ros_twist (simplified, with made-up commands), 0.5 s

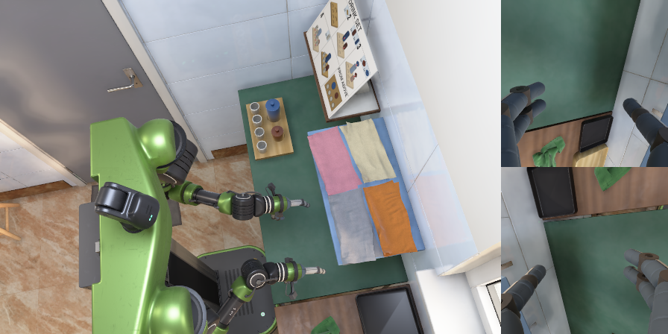R 400 -100 299, 46 -2 -89, -89 4 -46, 96, tips 0 -57 146, 12 56 147, -12 56 147. L 398 138 298, 46 2 -89, 89 2 46, 95, tips 0 57 145, 12 -55 147, -12 -55 147. Base. Camera 366 -329 1825, -6 40 -91, 98 -16 -13

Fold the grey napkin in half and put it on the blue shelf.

right_twist: {linear: {x: -0.044, y: -0.019, z: -0.067}, angular: {x: 0.02, y: 0.16, z: 0.00}}
right_gripper: {position: 0.124}
right_thumb: {thumb_x: 0.000, thumb_y: -0.033, thumb_z: -0.001}
right_index: {index_x: 0.000, index_y: 0.033, index_z: -0.001}
right_middle: {middle_x: 0.000, middle_y: 0.032, middle_z: -0.001}
left_twist: {linear: {x: -0.042, y: 0.009, z: -0.070}, angular: {x: -0.01, y: 0.16, z: -0.03}}
left_gripper: {position: 0.123}
left_thumb: {thumb_x: 0.000, thumb_y: 0.033, thumb_z: 0.001}
left_index: {index_x: 0.000, index_y: -0.033, index_z: 0.001}
left_middle: {middle_x: 0.000, middle_y: -0.033, middle_z: 0.001}
cmd_vel: {linear: {x: 0.000, y: 0.000}, angular: {z: 0.000}}
